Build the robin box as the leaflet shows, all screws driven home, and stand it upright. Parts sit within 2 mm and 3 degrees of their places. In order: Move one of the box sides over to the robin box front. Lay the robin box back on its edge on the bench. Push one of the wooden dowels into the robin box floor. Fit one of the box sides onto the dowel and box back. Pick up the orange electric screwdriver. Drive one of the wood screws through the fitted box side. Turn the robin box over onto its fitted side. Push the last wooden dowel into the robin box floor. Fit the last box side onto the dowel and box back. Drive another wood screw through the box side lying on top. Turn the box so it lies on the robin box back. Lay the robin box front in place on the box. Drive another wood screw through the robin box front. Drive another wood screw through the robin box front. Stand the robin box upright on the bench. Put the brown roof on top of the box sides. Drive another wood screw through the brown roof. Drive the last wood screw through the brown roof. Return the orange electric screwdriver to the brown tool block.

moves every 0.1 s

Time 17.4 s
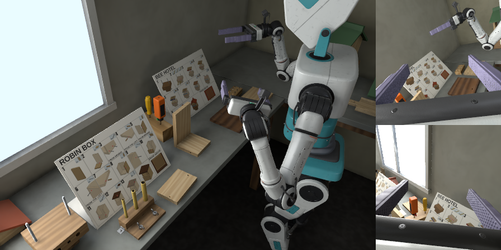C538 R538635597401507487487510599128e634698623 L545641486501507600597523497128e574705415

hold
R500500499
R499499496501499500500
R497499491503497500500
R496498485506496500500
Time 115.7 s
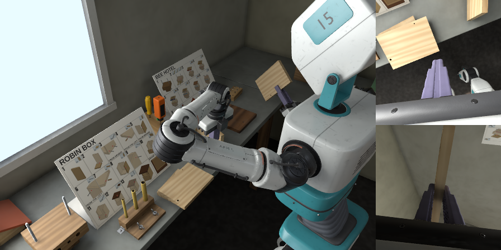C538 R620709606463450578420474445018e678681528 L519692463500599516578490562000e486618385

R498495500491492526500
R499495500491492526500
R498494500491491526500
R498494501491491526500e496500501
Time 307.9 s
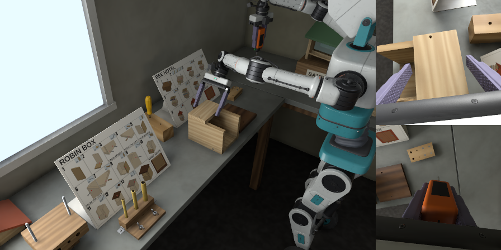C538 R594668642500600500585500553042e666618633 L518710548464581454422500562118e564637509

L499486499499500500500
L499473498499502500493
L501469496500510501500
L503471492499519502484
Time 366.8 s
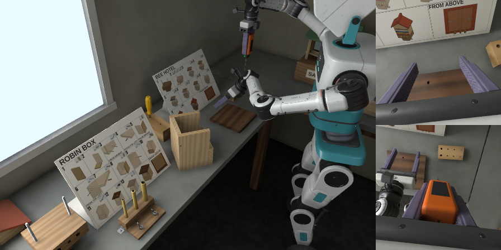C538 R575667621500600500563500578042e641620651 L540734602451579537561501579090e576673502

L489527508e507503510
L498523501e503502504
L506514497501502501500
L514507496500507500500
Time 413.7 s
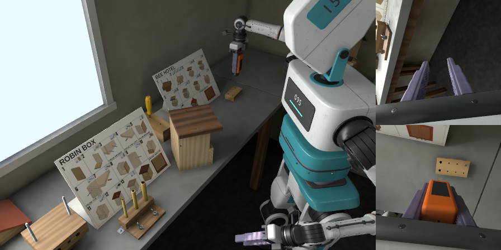C538 R567699632500600499560501580042e629639592 L541751401428562530568572516040e664702390

R515505553501503500500
R511504542
R507502529501501500500e485503503
R502500515
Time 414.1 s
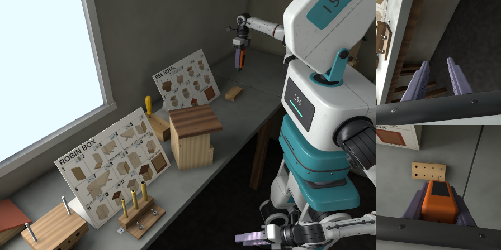C538 R574701651501600499562501578042e622638594 L541751401428562530568572516040e664702390

R498499505
hold
hold
hold
hold
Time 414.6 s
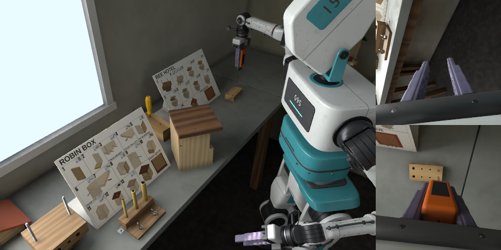C538 R573701652501600499562500578042e621639595 L541751401428562530568572516040e664702390

hold
hold
R499499500
hold
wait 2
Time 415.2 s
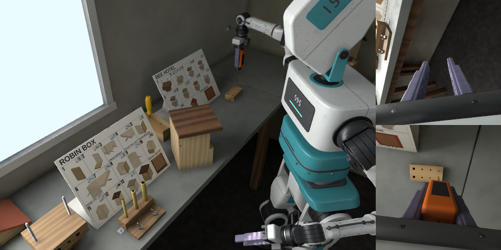C538 R573701652501600499562500578042e620639595 L541751401428562530568572516040e664702390

R496506502
R493514505501500501500
R494514505
R497510502
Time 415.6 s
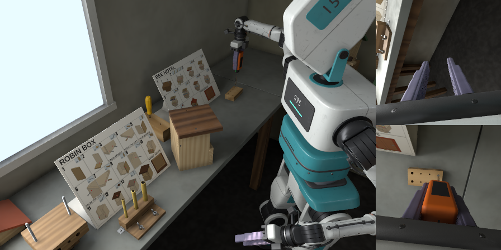C538 R571707654500600500562500578042e618639595 L541751401428562530568572516040e664702390

R499504500
hold
hold
R501499500
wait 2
R501501499
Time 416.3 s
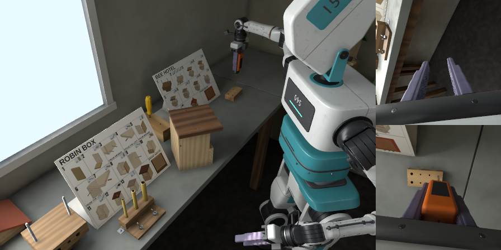C538 R571707654500600500562500578042e618640595 L541751401428562530568572516040e664702390

R501502499
R500503500
R500504500
R500505500
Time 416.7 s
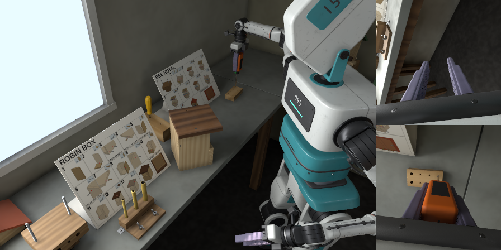C538 R571708654499600500562500578042e619640595 L541751401428562530568572516040e664702390

R500506500
hold
hold
hold
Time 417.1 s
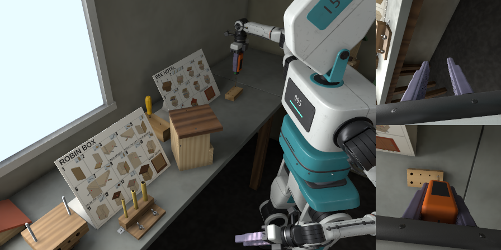C538 R571709654500600500562500578042e618640595 L541751401428562531568572516040e664702390

hold
hold
R501503501
R501501501
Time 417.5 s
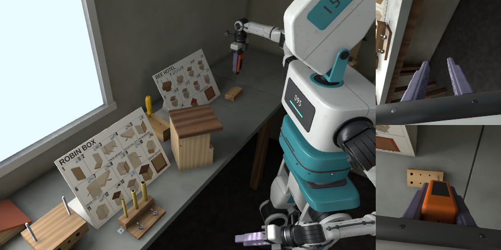C538 R571709654499600500562500578042e618640595 L541751401428562530568572516040e664702390

R501497500
R500492500
R500485499
R500479499
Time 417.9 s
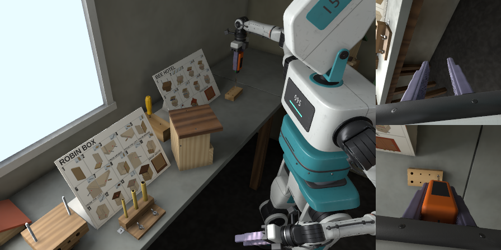C538 R571706654500600500562500578042e619639595 L541751401428562530568572516040e664702390

R501477500
R501478499
R503482497e502500500
R507486495
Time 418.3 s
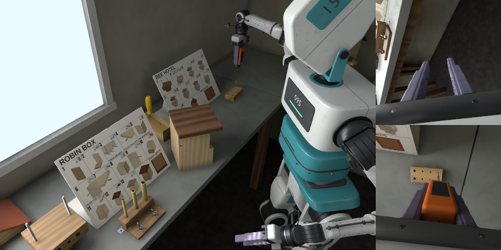C538 R572697653500600500562500578042e619638595 L541751401428562530568572516040e664702390

R506491495
R503496497
hold
hold
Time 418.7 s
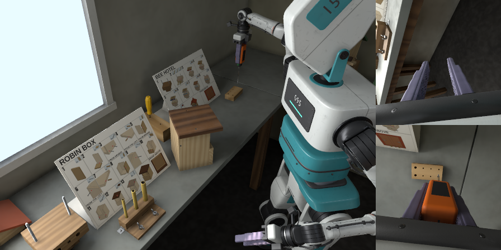C538 R573695652500600500562500578042e621638594 L541751401428562530568572516040e664702390

hold
hold
hold
R501499500
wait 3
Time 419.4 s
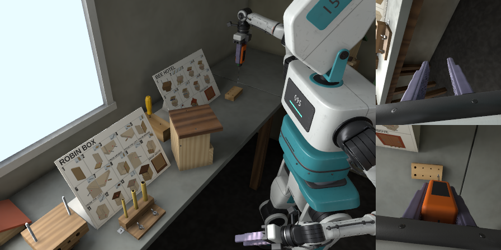C538 R574695652500600500562500578042e621638594 L541751401428562530568572516040e664702390

R494497487
R486496472501500501500
R480494459502499502500
R475492449502499502500e515503496
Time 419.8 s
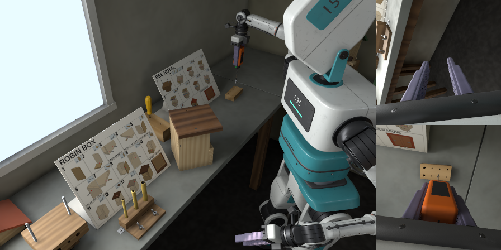C538 R568694641498600503562499579042e627637593 L541751401428562530568572516040e664702390

R473492445502499502500e510504497
R472492445502499502500e504503499
R472492444502498502500e497503501
R472492444502498502500e491501503
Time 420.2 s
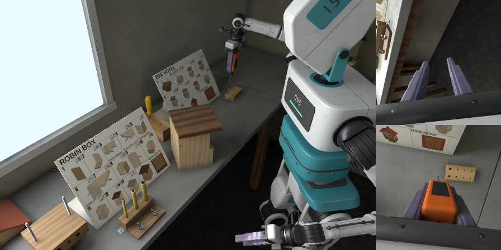C538 R555690617495600507560497580042e629639592 L541751401428562530568572516040e664702390

R471491445501499502500e484501505
R469489445500499503500e476500506
R468487446500498502500e468500507
R467485447500498502500e460500507
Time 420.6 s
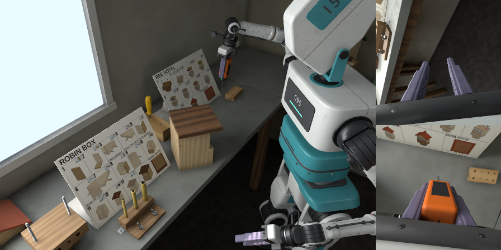C538 R542686593492599510559497581042e619639595 L541751401428562530568572516040e664702390

R466484448499498502500e454501505
R466483449498497501500
R467480450498497501500
R468476454498498501500
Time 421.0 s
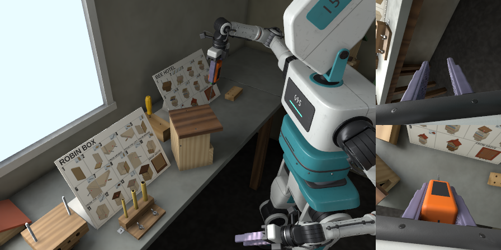C538 R526679570490599508556499583042e596638596 L541751401428562530568572516040e664702390

R476475466498498501500
R485476477498499500500
R489477483498499500500
R488477484499498499500e478488491
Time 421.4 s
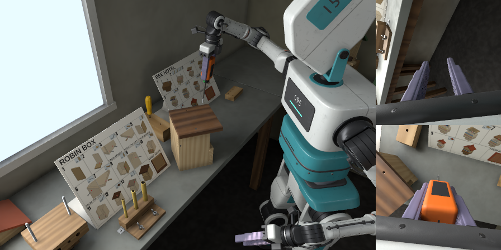C538 R518668559490599505554502584042e579637592 L541751401428562530568572516040e664702390

R490475485e483476491
R492472488499499499500e489473492
R493471490e492473492
R493472490499499499500e491473490
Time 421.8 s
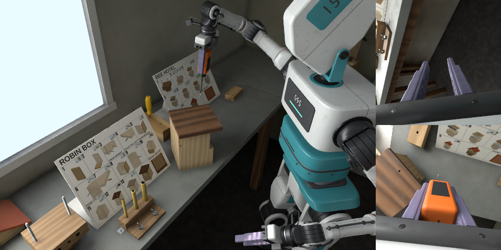C538 R514657553492600503553502585042e573626589 L541751401428562530568572516040e664702390

R486472478499498498500e483467482
R478474462499498496500e476458471
R474484452499498496500e474456464
R473497449499498497500e473469464
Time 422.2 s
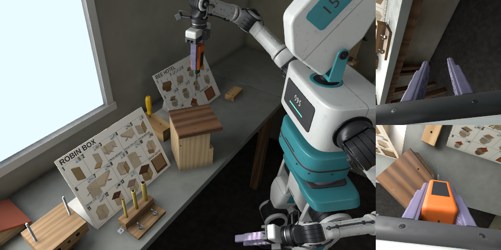C538 R505647538498600501550500587042e563609577 L541751401428562530568572516040e664702390

R478504457499498498500e475484469
R483506469498499499500e481493477
R491503483
R498500494499500500500
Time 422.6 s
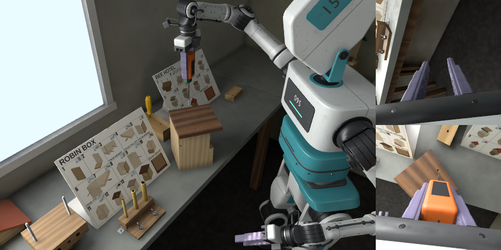C538 R497649524500600500549500587042e555604567 L541751401428562530568572516040e664702390

hold
hold
R496507502
R493514504
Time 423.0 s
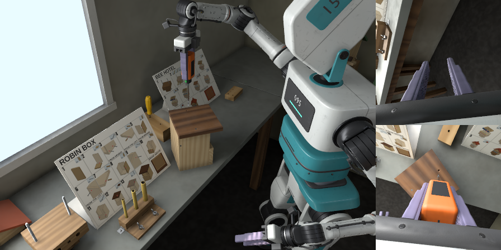C538 R496650524500600500549500587042e554605567 L541751401428562530568572516040e664702390

R495514504
R498510501
hold
R500500500
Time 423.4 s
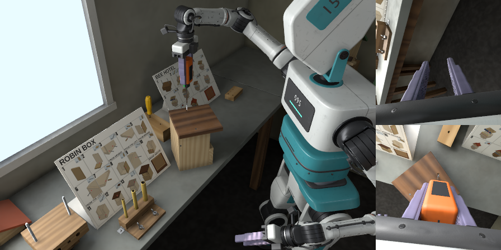C538 R495655525501600500549500587042e554607568 L541751401428562530568572516040e664702390

hold
hold
R501499500
R501501500
R500503500
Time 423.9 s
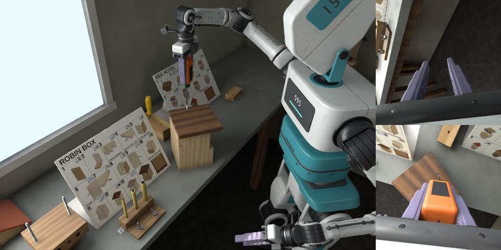C538 R495655525500600500549500587042e554607568 L541751401428562530568572516040e664702390

R500505500
R501505500
R501505500
R500505500
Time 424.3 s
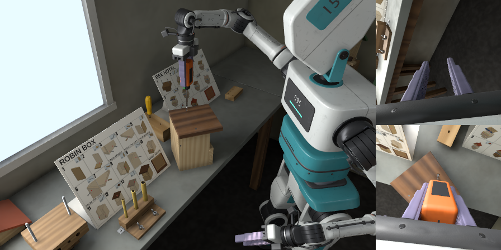C538 R495658525500600500549500587042e554608569 L541751401428562530568572516040e664702390

R500504500
R500504500
R501504500
R501504500
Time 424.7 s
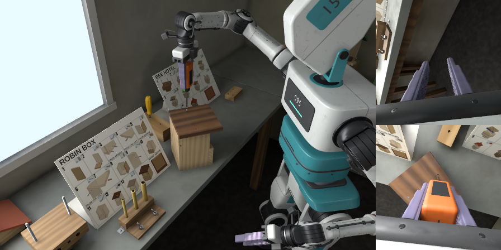C538 R495661525500600500549500587042e554609569 L541751401428562530568572516040e664702390

R500502500
hold
hold
R500503500
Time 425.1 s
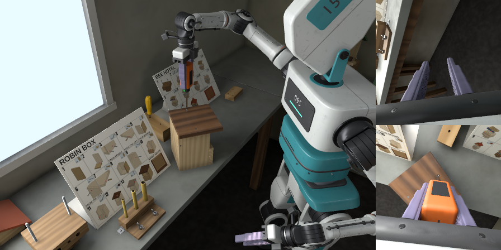C538 R495661525500600499549500587042e554609569 L541751401428562530568572516040e664702390

R501506500
R500508500
R500509501
R500510501
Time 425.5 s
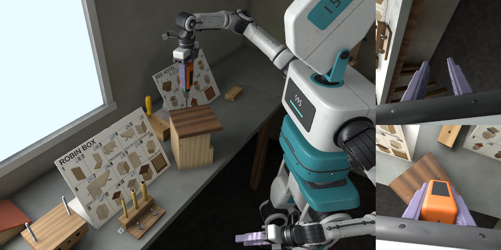C538 R495661525499600500548501588042e554609570 L541751401427562530568572516040e664702390

hold
R500511501
R500511500500500498500
hold
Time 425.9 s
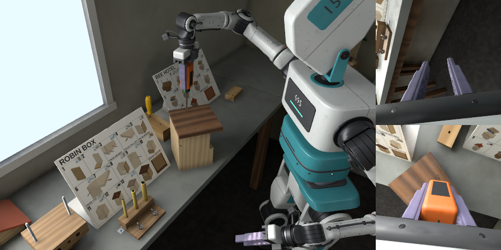C538 R495661525499600500548500588042e554609569 L541751401427562530568572516040e664702390

hold
R500511501
hold
hold
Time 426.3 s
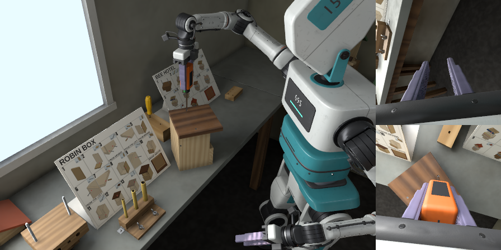C538 R495662525499600501548500588042e554609569 L541751401427562530568572516040e664702390

hold
R501511501
hold
R500511501
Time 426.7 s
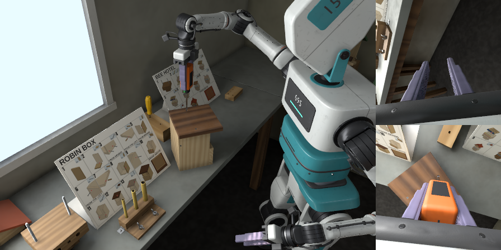C538 R495662525499600500548500588042e554610570 L541751401427562530568572516040e664702390

R500511501
hold
R500511500
hold
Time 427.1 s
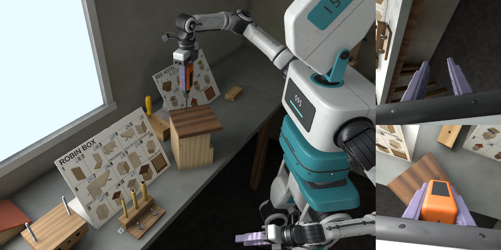C538 R495662525499600500548500588042e554610570 L541751401427562530568572516040e664702390

hold
hold
R501510501
hold
